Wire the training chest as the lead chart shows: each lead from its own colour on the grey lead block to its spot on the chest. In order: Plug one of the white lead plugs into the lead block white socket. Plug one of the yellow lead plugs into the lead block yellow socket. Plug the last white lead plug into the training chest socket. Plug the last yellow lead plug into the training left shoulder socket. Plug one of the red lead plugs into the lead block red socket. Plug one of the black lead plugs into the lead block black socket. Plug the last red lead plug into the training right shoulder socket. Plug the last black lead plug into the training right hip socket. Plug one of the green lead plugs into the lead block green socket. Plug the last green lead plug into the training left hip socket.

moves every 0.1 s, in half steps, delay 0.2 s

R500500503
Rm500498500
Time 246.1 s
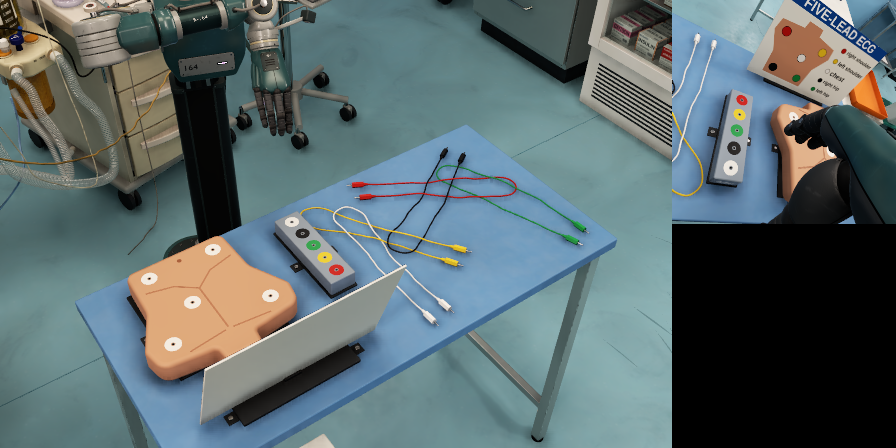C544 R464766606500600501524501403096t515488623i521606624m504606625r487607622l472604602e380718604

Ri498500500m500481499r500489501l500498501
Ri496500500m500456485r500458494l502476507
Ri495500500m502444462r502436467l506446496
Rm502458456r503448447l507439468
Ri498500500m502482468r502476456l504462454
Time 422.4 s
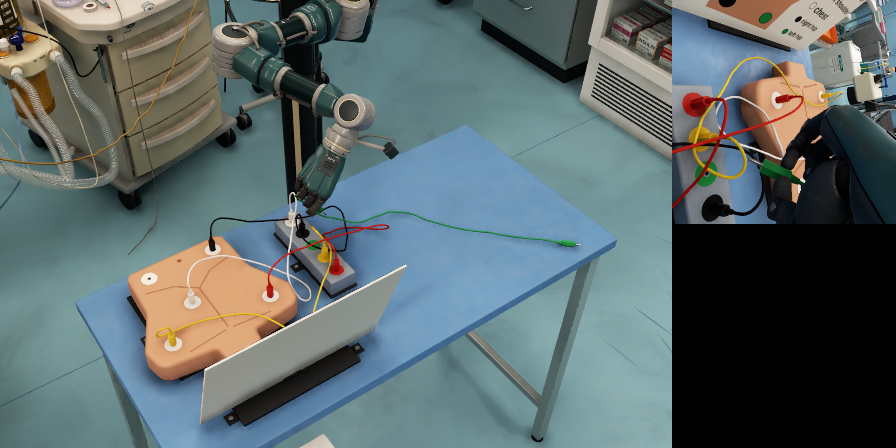C544 R479798568461591516469504405001t517536607i518558608m507546562r490543555l478542550e440744636

R503474502506502522500
R506484502510502537500e551466461
R506506502513502550500e574454450
R506528502516502556500e596458441
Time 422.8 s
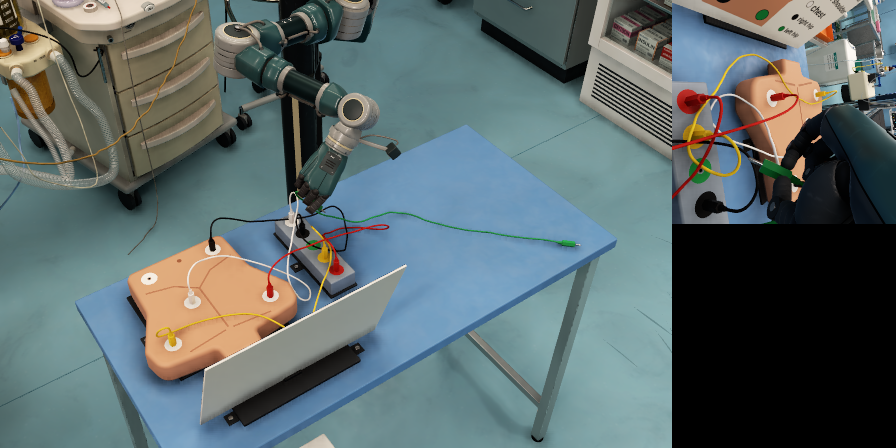C544 R479796569455587519468504405000t517536607i518558608m507545562r490543556l478542551e442742634

R506540502517502557500e604476440
R506550502518504556500e606502441
R505558504516504552500e603528444
R502560504512502541500e584538457
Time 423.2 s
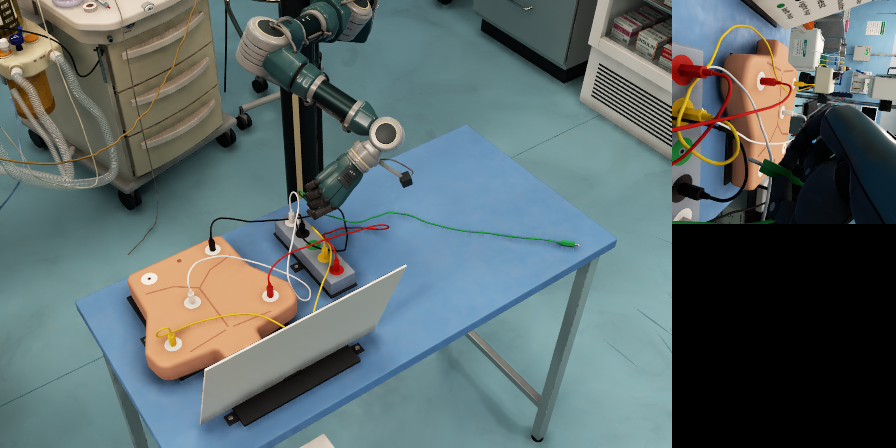C544 R478799569427563528466501406000t518536607i518558608m507545562r490543556l478542551e459734623

R499552504507500528500
R499528504503500512500
R499510504t501511493i502489494
Rt501512492i502488493
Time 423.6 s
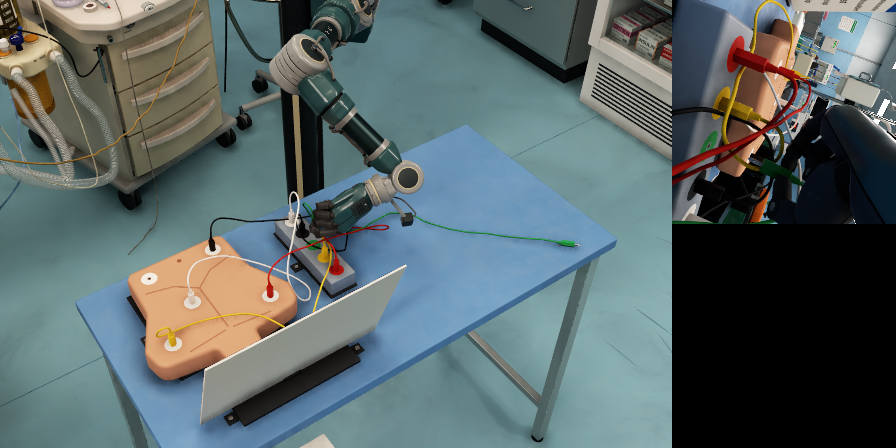C544 R479809569413535534463500407000t518536607i518558608m507545562r490543556l478542551e476740614

Rt501511494i502489494
Rt501511494
hold
R497498500
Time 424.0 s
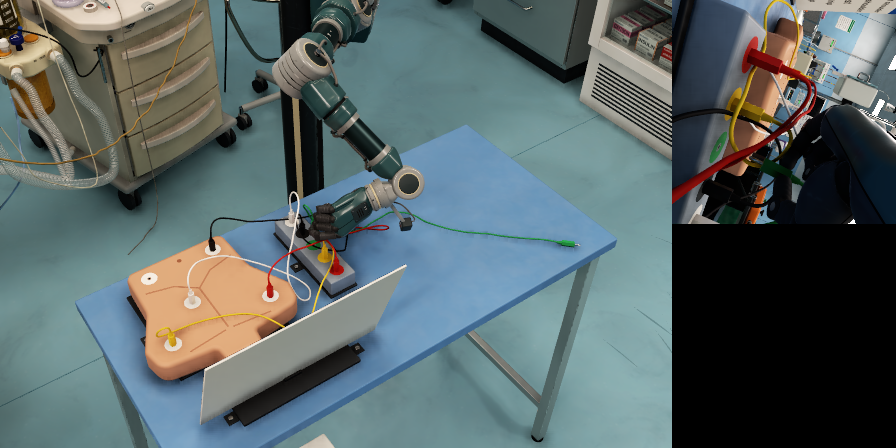C544 R478811569412534534463500407000t518536606i518558608m507545562r490543556l478542551e477741614

R497496500
hold
hold
hold
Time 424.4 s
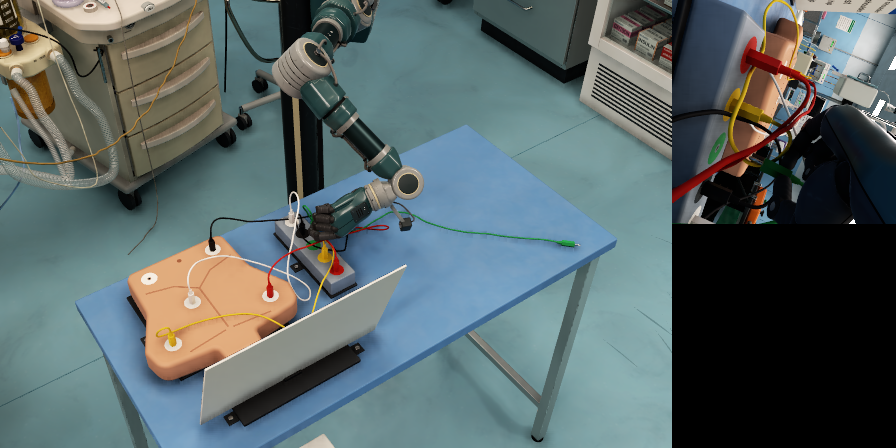C544 R478810569412534534463500407000t518536606i518558608m507545562r490543556l478542551e476741614

R498516503502500504500
R495532504504500511500
R496538505504500511500
R496528505504500508500
R496514505t501512493i502488493
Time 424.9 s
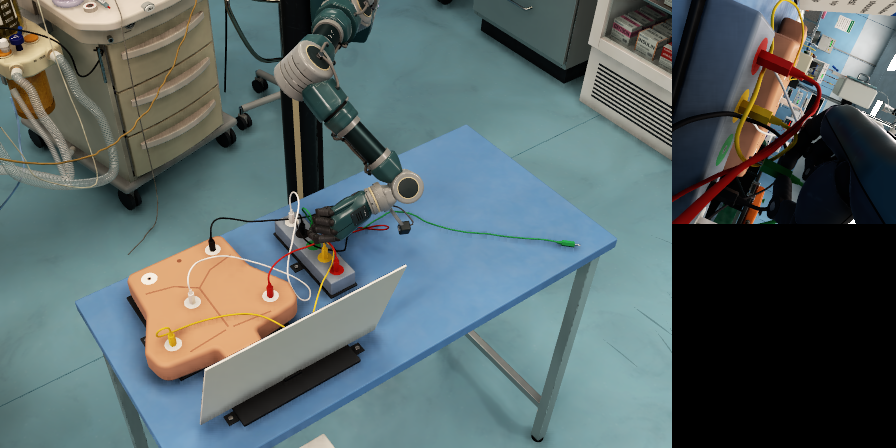C544 R478813569411531535463500407000t518536606i518558608m507545562r490543556l478542551e478744613

Rt502514491i503486491
Rt502517490i504484490
Rt502519488i504482488
Rt503522485i505479485
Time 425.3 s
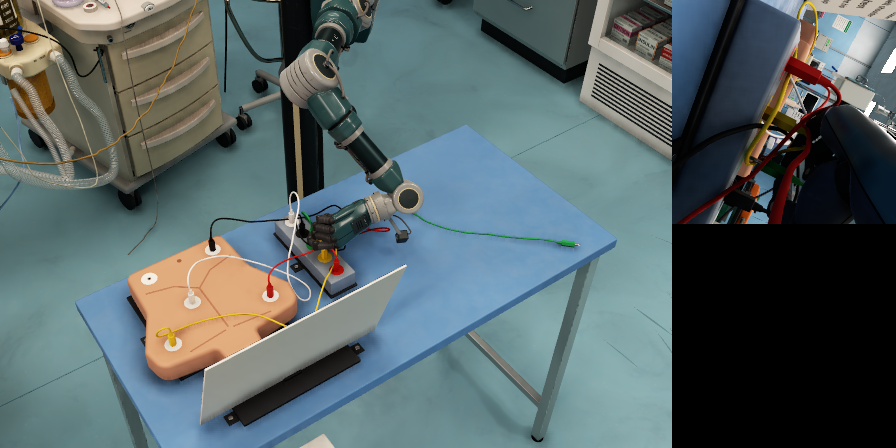C544 R477817570410527535463500407000t518536606i518558608m507545562r490543556l478542551e480746612

R498502503499500494500t503523484i505478484
R496504505498500489500
R495506506497500490500
R496506505
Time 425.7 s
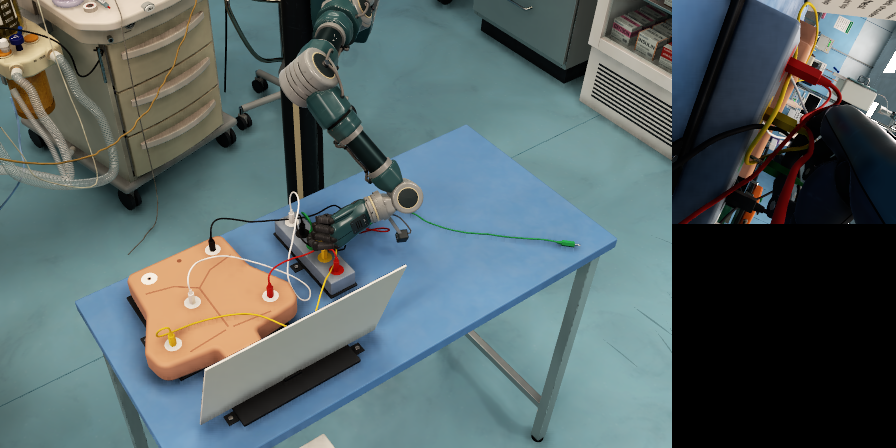C544 R477818570411530535464501407000t518537606i518558608m507545562r490543556l478542551e480746612

R499506502
hold
R500504503
R502504501
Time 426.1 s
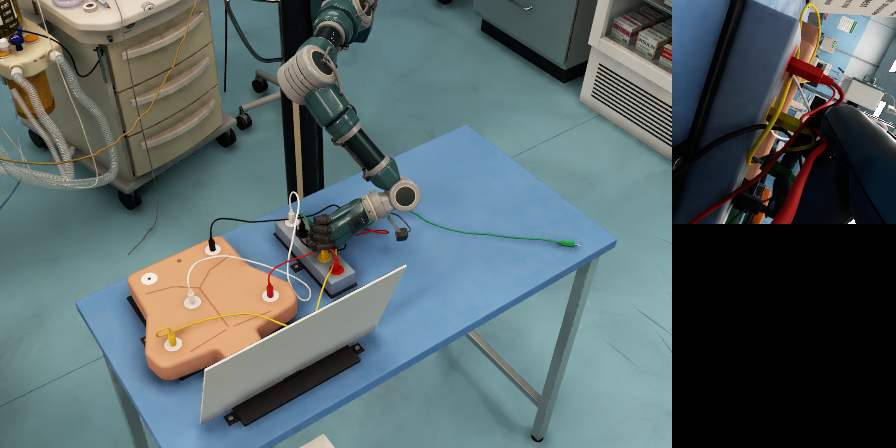C544 R477819570412533535463501407000t518537606i518558608m507545562r490543556l478542551e479745612

R503504500
R504504501
R504504501
R504504501
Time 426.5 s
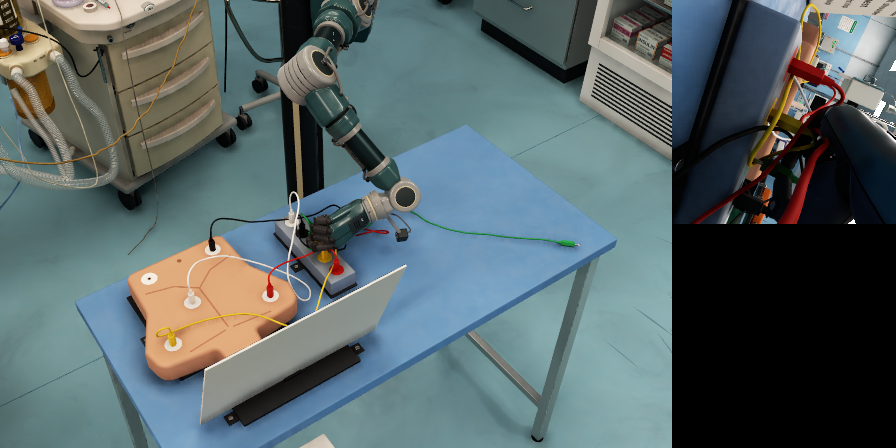C544 R477819570412533535463501407000t518537606i518558608m507545562r490543556l478542551e479745612

hold
R504502501
hold
hold
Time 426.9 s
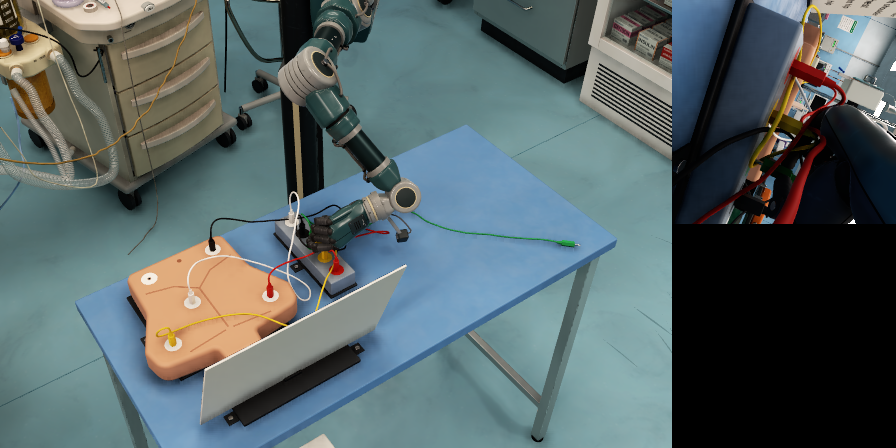C544 R477819570412533535463501407000t518537606i518558608m507545562r490543556l478542551e479746612

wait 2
R504504501
R504510501
R503516502
R505518504
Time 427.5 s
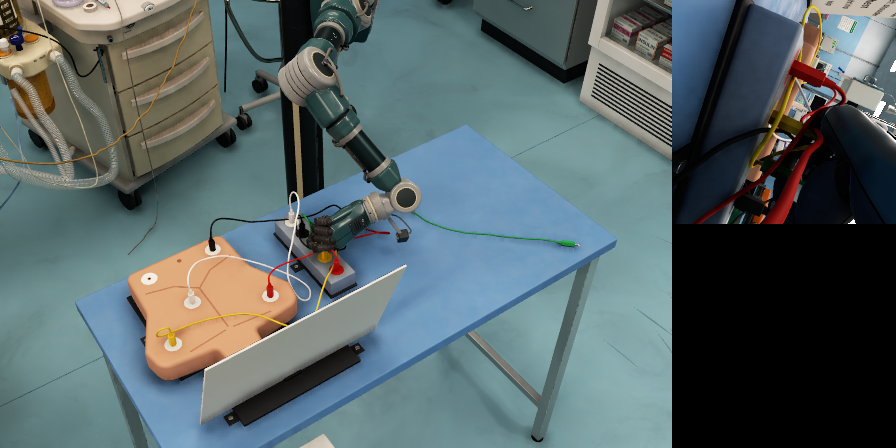C544 R477819570412533535463501407000t517537606i518558608m507545562r490543556l478542551e480746612

R505516504
R505518504
R505518504
R503516502
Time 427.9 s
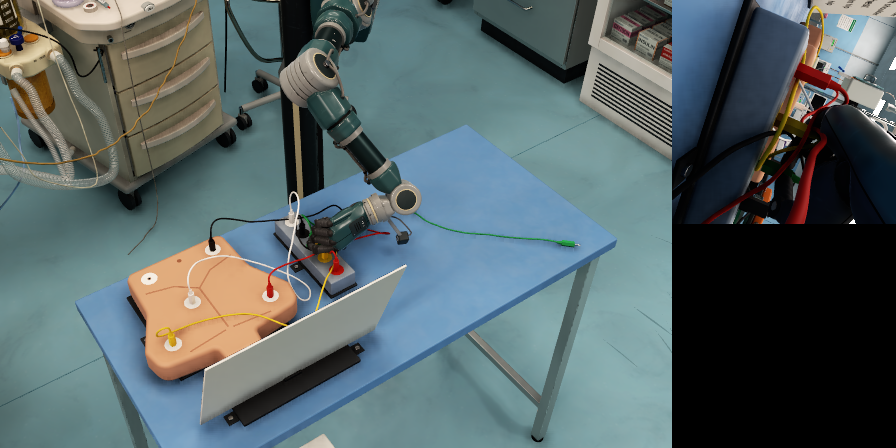C544 R477821570412533535463500407000t517537606i518558608m507545562r490543556l478542551e480747612

Rt505523484i505477483
hold
R504514501
R507514500
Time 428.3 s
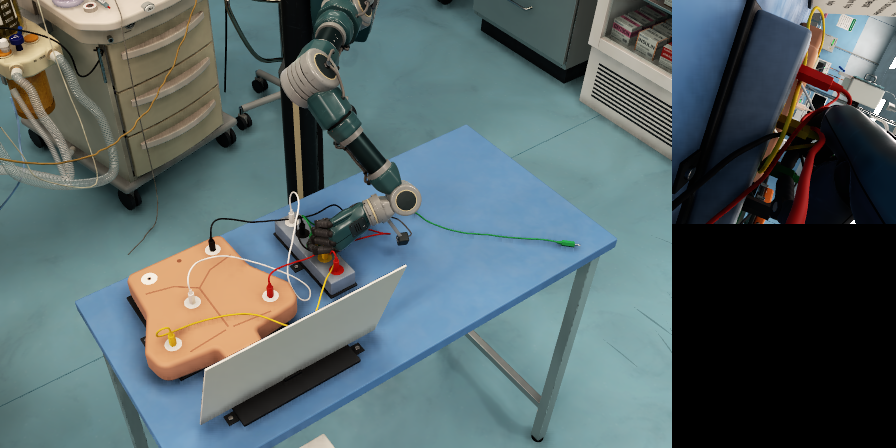C544 R477821569412534535463499407000t516537606i518558609m507545563r490543556l478542551e481747612

R508514503
R508514506
R507514508
R504514508
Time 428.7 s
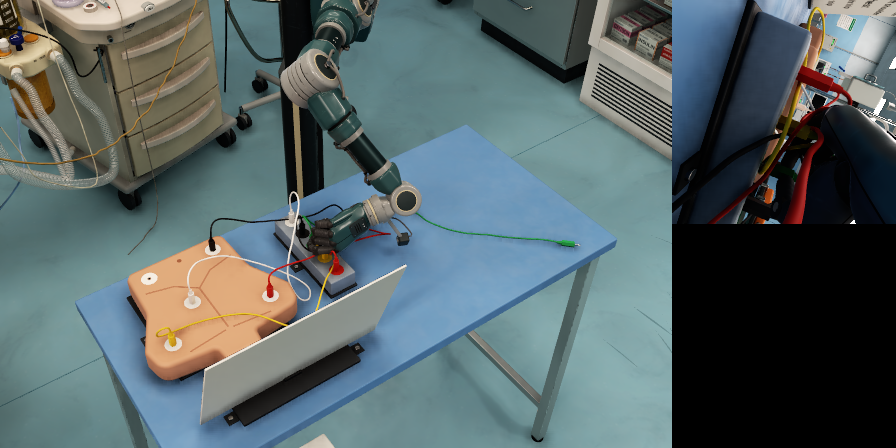C544 R477821569412534535463499407000t515537606i518558609m507545563r490543556l478542551e481748612

R501514508
R504514505
R505514504
R503510502
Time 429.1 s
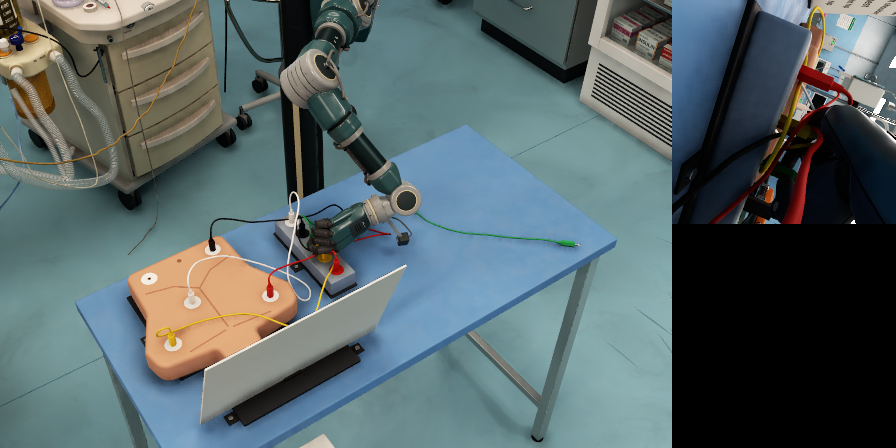C544 R477822570413534535463499407000t515538606i518559609m507545563r490543556l478542551e481747612

R502506501
hold
hold
R503508502
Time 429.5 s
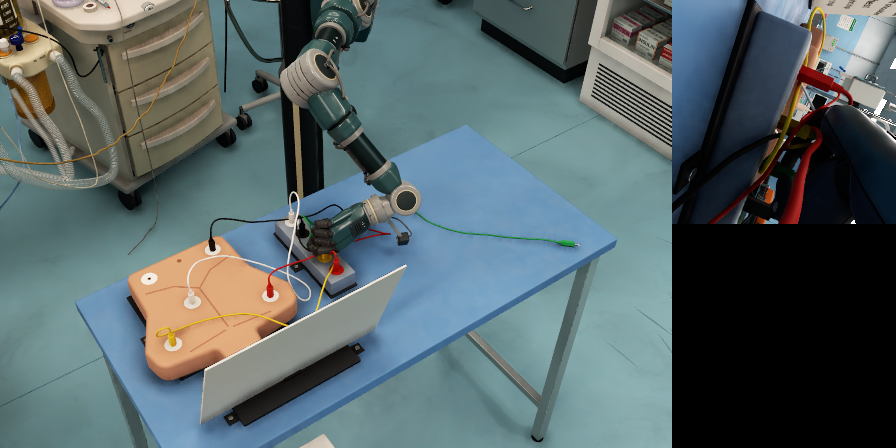C544 R477821569413534535463500407000t516537606i518558609m507545563r490543556l478542551e481747612

R503514502
R502520504
R501522506
R499520504
R499518502
R503518500
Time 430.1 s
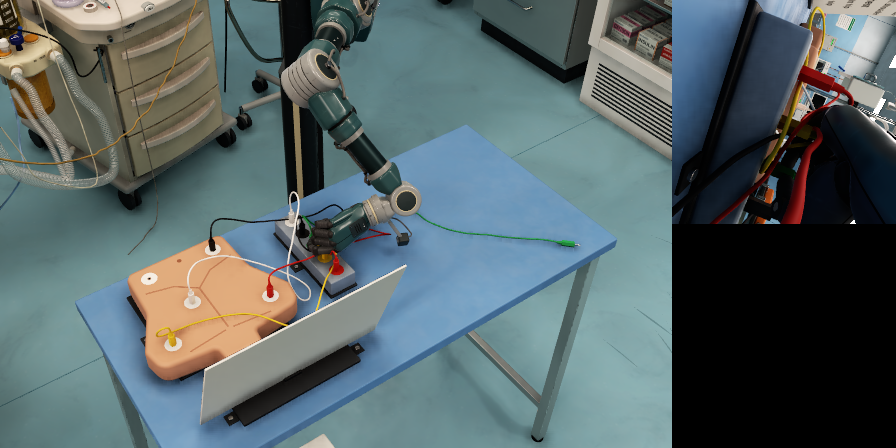C544 R477822570412534534463499407000t515538606i518559609m507545563r490543556l478542551e481747611

R506518499
R507516500
R509516502
R509516504
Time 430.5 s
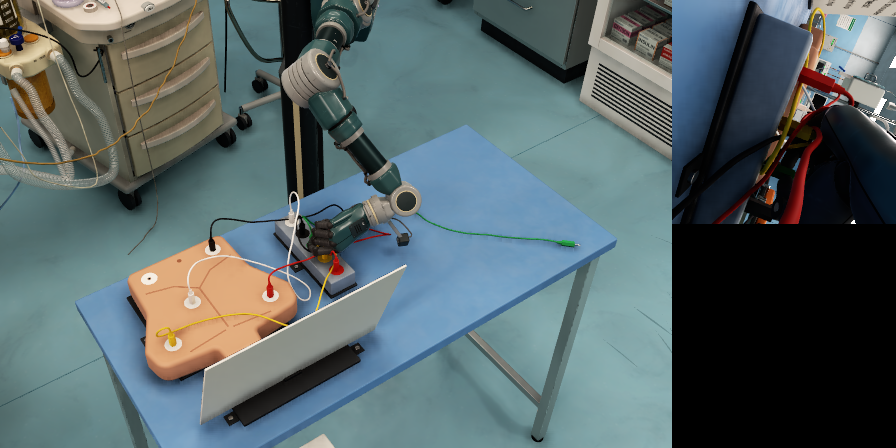C544 R477822569413534535463499407000t515537606i518558609m507545563r490543556l478542551e481748611

R508516509
R507516510
R504516511
R502516511
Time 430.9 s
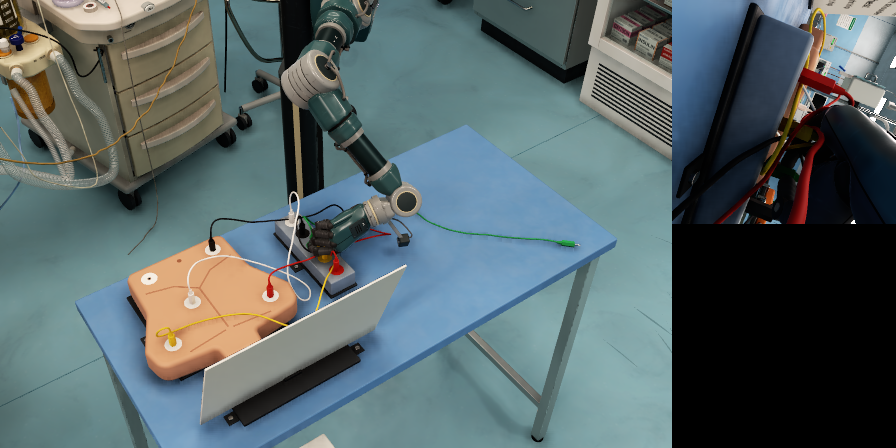C544 R478822569413534535463499407000t514538606i518559609m507545563r490543556l478542551e481748611

R499516512
R498516509
R501516506
R504516505
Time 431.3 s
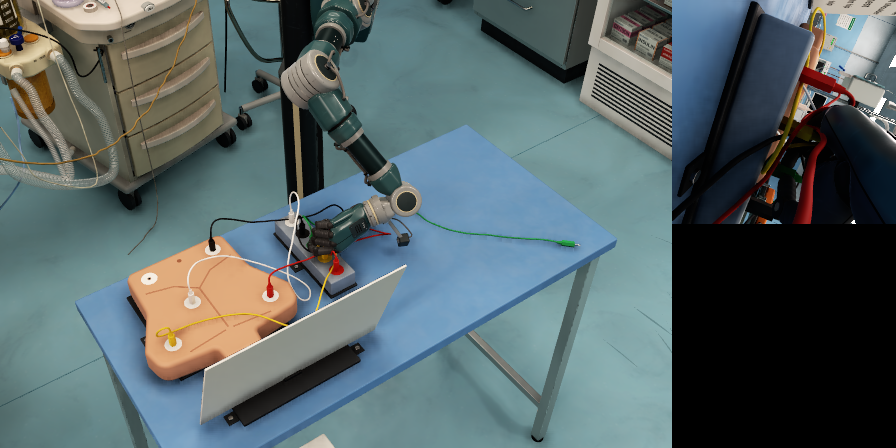C544 R477822570413534535463499407000t514538605i518559609m507545563r490543556l478542551e481747611

R503510502
R502506501
R500506503506498502500
hold
